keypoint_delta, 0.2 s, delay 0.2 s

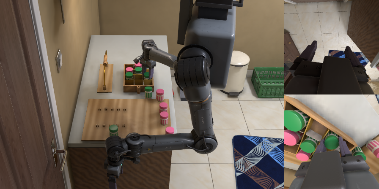R 42 1334 1898, 0 100 0, 72 0 -69, 45. L -103 1281 1028, 0 100 0, 21 0 98, 94. Base. Camera 2253, 0 62 79, 100 -1 0

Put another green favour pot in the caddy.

R500501500493501508509500493 L500500500 B500500500
